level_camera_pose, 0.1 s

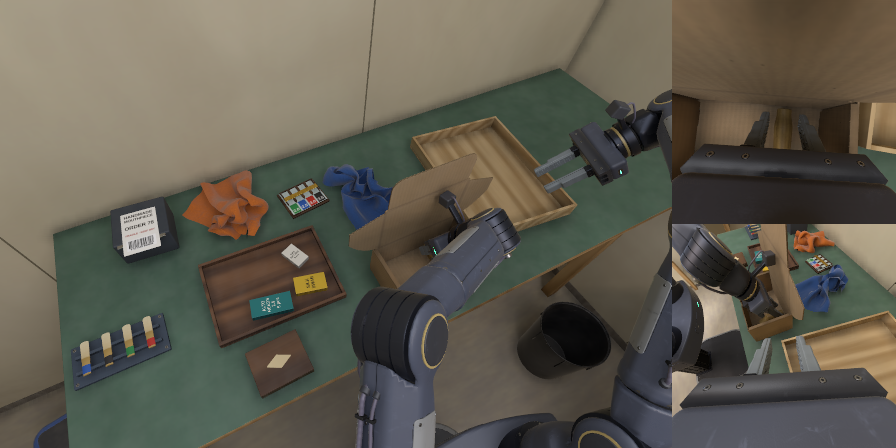R 433 567 515, -76 64 -11, -14 0 99, 34. L 235 739 460, -20 88 43, 90 0 44, 41. Base. Camera 778, 1 82 58, 100 -1 0
R608642379424564489486500599034 L559685365480588543590500544041 B500500500

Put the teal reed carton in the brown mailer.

L559673363479588542589500545041
